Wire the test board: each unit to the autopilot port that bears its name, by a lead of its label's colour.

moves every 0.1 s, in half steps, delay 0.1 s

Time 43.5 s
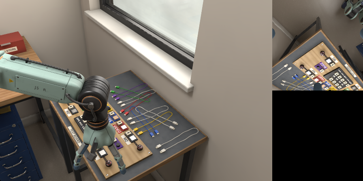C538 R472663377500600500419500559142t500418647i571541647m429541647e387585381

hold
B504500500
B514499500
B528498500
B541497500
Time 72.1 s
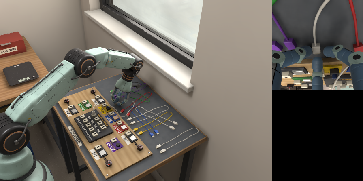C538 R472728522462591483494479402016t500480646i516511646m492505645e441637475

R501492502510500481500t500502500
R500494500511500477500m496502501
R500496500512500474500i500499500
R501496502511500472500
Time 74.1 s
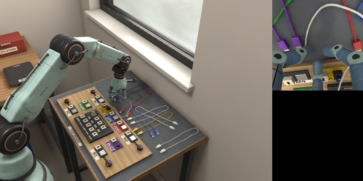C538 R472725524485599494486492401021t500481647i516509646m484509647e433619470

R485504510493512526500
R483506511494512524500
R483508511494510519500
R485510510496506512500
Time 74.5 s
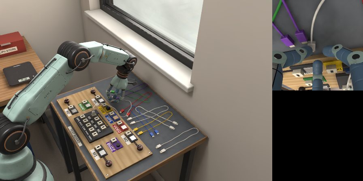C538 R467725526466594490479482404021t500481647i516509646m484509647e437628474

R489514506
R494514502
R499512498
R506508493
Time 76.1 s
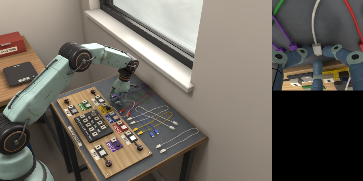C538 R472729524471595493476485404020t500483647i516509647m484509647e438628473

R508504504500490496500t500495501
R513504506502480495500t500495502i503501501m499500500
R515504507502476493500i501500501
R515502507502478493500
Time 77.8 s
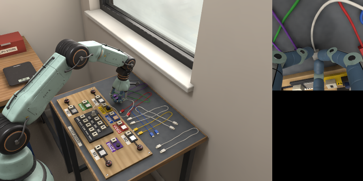C538 R474729526484599496472492404011t500484645i507505642m488510645e436625472

R498504501503492490500i504502502
R497504503500484496500i504502502m501497499
R494506502500480496500
R494506502500480496500t500501500i502501501m500497500
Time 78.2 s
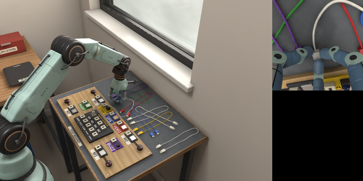C538 R474728526491600497479495402014t500483646i511507644m488509645e433620471

R498506501501486497500i502501501
R501508502500492500500m498499501
R503508501500496500500
Rt500499501m498500502
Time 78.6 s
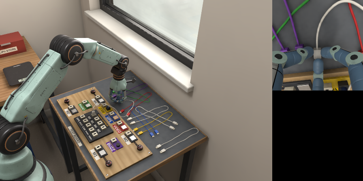C538 R473729526493600497488496401014t500484646i513508645m489508644e432620472

Rm498500502
Ri501501500
Ri502501501m496501502
hold
R501506502
R500502500
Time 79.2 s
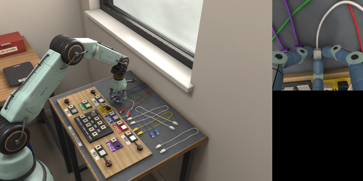C538 R473729526493600497488496401016t500483647i514508646m488508644e432620472

R497502499
R495502498m499499502
R495504498
R497504499
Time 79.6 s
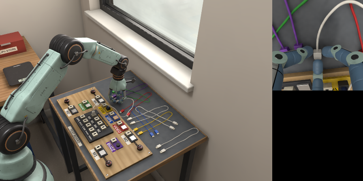C538 R473729526493600497489496401017t500483647i515509646m487508646e431619471

R500504500
R503506503
hold
hold
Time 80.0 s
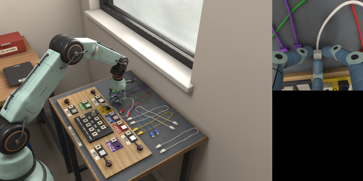C538 R472729526493600497489496401017t500483647i515509646m487508646e431619471

R503506501
hold
R503504501
R502498499
R503490501
R505488502
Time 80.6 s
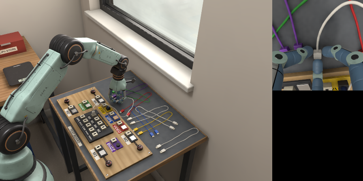C538 R473728526493600497489496401017t500483647i515509646m486508646e431619471

R508492504m499501500
R505504502t500499500i501501500m497502500
R503512501
hold
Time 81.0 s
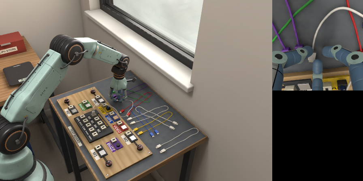C538 R474728527493600497489496401019t500482647i515509646m486508646e432619471

R500500500
Rm498501502
hold
hold
Rm498501501
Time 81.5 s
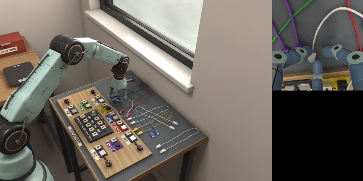C538 R474728527493600497489496401020t500482647i516509646m485509646e432620471

Rt500502500i499499500m500500501
Rt500505500i497498500m503498500
R497502499t500505500m504498500
R496502500t500505500i496498500m504498500
Rt500505500i496498500m504498500
R500494500t500505500i496498500m503498501
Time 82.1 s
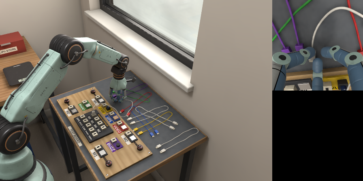C538 R473728527493600497489496401010t500487647i512507646m489506646e431619471

R500486500t500506500i496497500m503498501
R500476500t500505500i496497500m504498500
R500470500t500504500i496497500m505497500
R500474500i495497500
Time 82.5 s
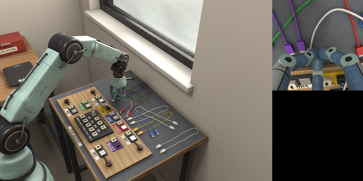C538 R473724527493600497489496401001t500493647i508505647m492505647e431618471

R500482500t500505497i496497497m505497497
R500490500t500510495i490494494m511493493
Rt500513493i485491490m515491490
Rt500510495i490494494m511493493
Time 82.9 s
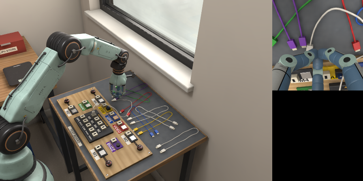C538 R473720526493600497489496401000t500494647i507504647m494504647e430616469

Rt500505498i495497498m506496497
Rm505497497
R498500501500502504500t500502498i498499498m503498498
R493500503497506510500t500494499i504502499m496502499
R487502505495512515500t500487499i510506499m490506499
R484504508493516520500t500486500i511506500m489506500
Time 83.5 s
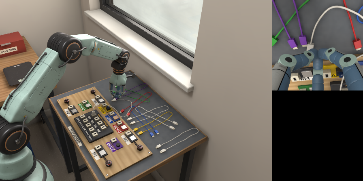C538 R472720527489599496487495401001t500492647i508505647m493505647e431617470

R482508509491516522500t500491500
R483512506492516524500i504502500
R485518506494516524500i501500500m499500500
R487524505496514518500
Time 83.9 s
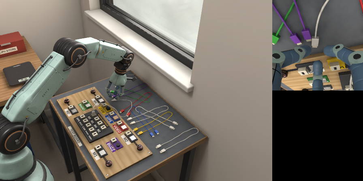C538 R468722528473596492476486404025t500479647i518511647m483511647e435624473

R491524504498508511500
R496522501
R500518500
R499514498
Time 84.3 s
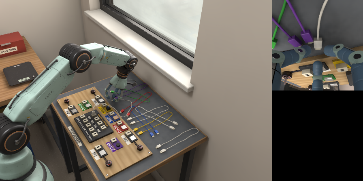C538 R466727529463593492472481406025t500479647i518510646m482510647e437631475

R504510494499500503500
R512504487498500507500
R519502482500500504500
R520502480500500496500
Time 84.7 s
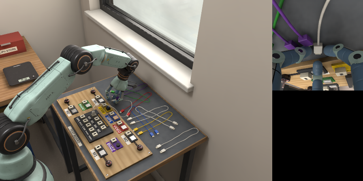C538 R467728528461592492472480406025t500480646i518510646m482510647e439633475

R520502486502500489500
R521502492502500489500t500499501
R521502499501500491500
R522502502
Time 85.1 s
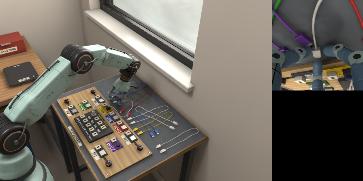C538 R471729525466594494471483406024t500480646i517510646m482510647e440630473

R516502503t500498501
hold
hold
R489502500501506497500t500499501i499499500m502499499
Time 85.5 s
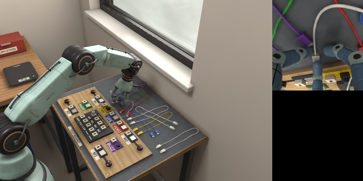C538 R475729525468594494471484406024t500481646i517510646m482510647e441632473

R478502500502510493500t500502500i496498499m505497498
R478502498501508480500t500506497i492495496m510494495
R489502498503502469500t500509496i488493494m513493494
R494502500505500473500t500498501i502501501m497501502
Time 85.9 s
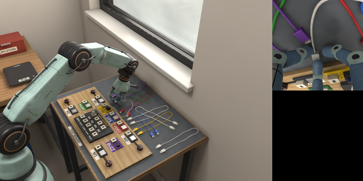C538 R472729525478597497464489407013t500485645i512507644m488507644e434622471

R498504501503500484500m493504505
R500504500t500493504m489506506
Rt500497501m488507506
R500500500500500500500t500499500m487507506
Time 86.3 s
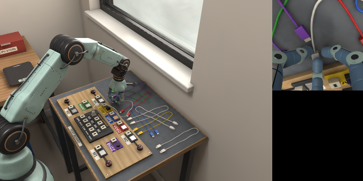C538 R472728525488599499463495407015t500482647i515508646m491505643e432619470

Rt500501499m486508506
Rt500501500m488507505
hold
hold
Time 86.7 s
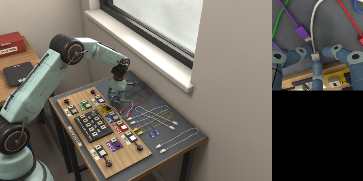C538 R472728525488599499463495407022t500481647i515509646m482511647e432618470

Rm503499499
Rm507496498
Rm507496497
Rm505497498
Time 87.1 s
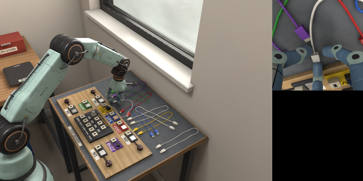C538 R472729525488599499463495407024t500482647i515509646m479512649e432619470

hold
hold
hold
hold
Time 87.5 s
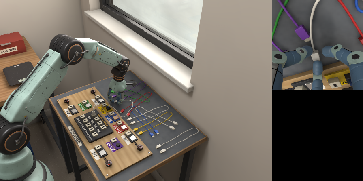C538 R472728525488599499463495407021t500482647i515509646m483510647e432618470

R500492500
R499484503500498500500m502499499
R489486506499488498500m501499500
R483492511500478496500
R481496511500478494500
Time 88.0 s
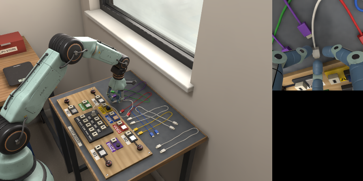C538 R470726526489599498469495405020t500482647i515509646m484509647e430617470

R484496508500482496500
R491498505501490497500
hold
hold
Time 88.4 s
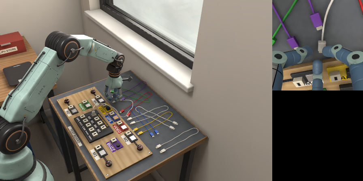C538 R468725527493600497480496402020t500482647i515509646m484509647e428616471

R514506497
R525512493500502500500
R521514494
R508514499500502500500
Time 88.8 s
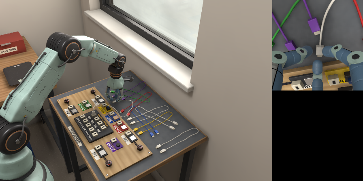C538 R470727527493600498479496402020t500482647i515509646m484509647e430617471

R497510499
R495506498
R496506500m498501501
R496508500
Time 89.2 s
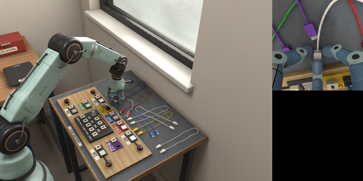C538 R471728526492600498478496403019t500482647i515509646m486508646e430618471

R498510501
R503510501m497501501
hold
Rm497501502
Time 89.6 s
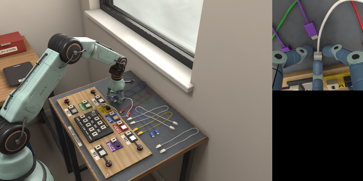C538 R471729526492600498478496402020t500482647i515509646m485509646e431618471

hold
hold
R497508499t500506500i497498501m502499502
R496508500m502498501
R496508500t500506500i496498500m503498501
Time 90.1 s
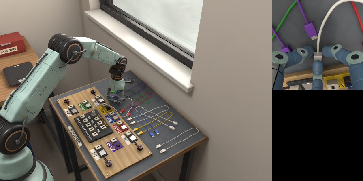C538 R470728526492600498478496403016t500485647i514508647m486509646e430618471

R497506499t500500499i499500500m503498501
R498498501t500500499i499500499
R500490500m504497500
R500478500m505497499
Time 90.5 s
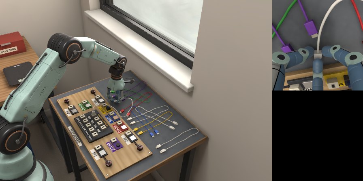C538 R470728526492600498478496403015t500485647i514508647m487508647e430618471

R500470500t500503498i496498498m503498498
R500474500t500507497i491495496m507496496
R500484500t500509496i489493494m509495494
hold
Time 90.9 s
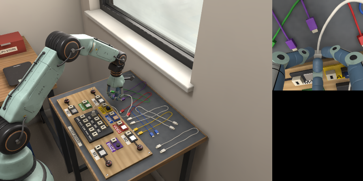C538 R470723526493600498478496403012t500486646i513508646m489507647e429615470

R500498500m509494494
hold
Rm509494495
R498498501
R496486500500498500500
R492472496500490500500
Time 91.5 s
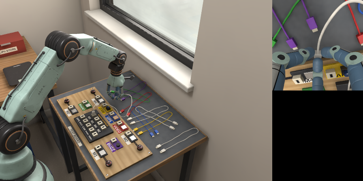C538 R470722526493600498478496403012t500486646i513508646m489507647e429615469

R485460493501474497500
R475454490502458495500
R463454488504450492500i491493496
R456458486504446492500
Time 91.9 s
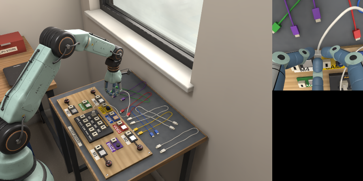C538 R467714525495600498497497400012t500486646i513508646m489507647e425608466

R451464484505444496500
R448470481504446499500i490492495m510494494
R445476480500446500500t500509496i489492493m511493493
R445480480500446500500t500510495i488491492m513492492
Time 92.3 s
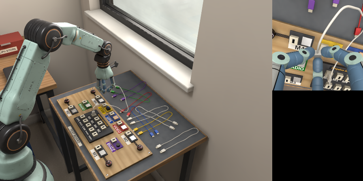C538 R456706521500600500538500407012t500486646i513508647m489507647e416598459

R444486481500446500500t500511495i487491492
R441490479498446501500
R441494479498446501500i488491493
R441498479501446502500
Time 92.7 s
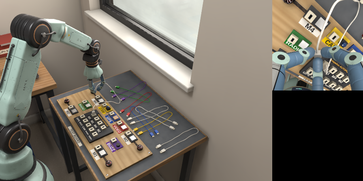C538 R444702517500600500572500431011t500486646i512507646m489506647e409592453

R440502478507446502500
R440506478514446503500
R443512479519446506500
R447518479522448509500
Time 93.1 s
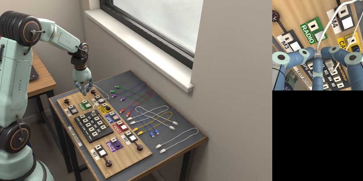C538 R430703512499600505594503467011t500486646i513507646m489506647e403586446

R452522482521452511500
R459522483519460510500
R470520488511476507500
R479518491t500507497i492492496m509494495
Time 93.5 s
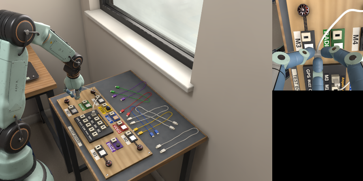C538 R419707508488597519599512503011t500486646i513507646m489506647e401584441

R488510496
Ri492492495m509494494
R500500500
hold
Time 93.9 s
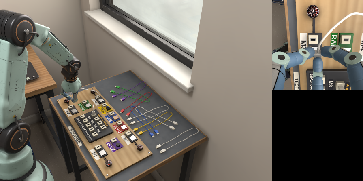C538 R416709507486597520599513507012t500486646i513507647m490506647e401584441

R498502501
R490506508i492493496m508495495
R482512513503500501500t500507497
R475526518503500503500i493494496
R473538519503500503500m507495495
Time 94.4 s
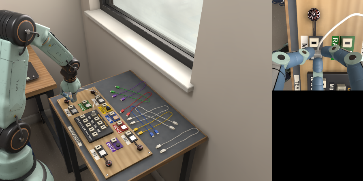C538 R414711508486597520599513507012t500486647i513507647m489506646e401585443

R482538513503500503500
R491532505
R498524501
R500514500502500499500
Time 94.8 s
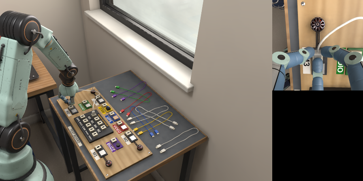C538 R410719511484596522599515507012t500486647i513507647m489506646e403588449

R500508500
hold
Ri491493495
Rt500508496i490493494m508495496
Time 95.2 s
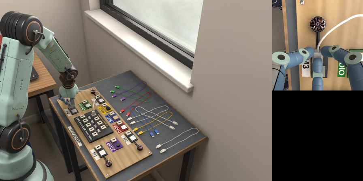C538 R410721511484596523599514507012t500486647i514507647m490506645e404589451

hold
R501500497i491493495m507495496
R502500495t500507497i492494496m506496497
R504502492t500506498i494495497m504497498
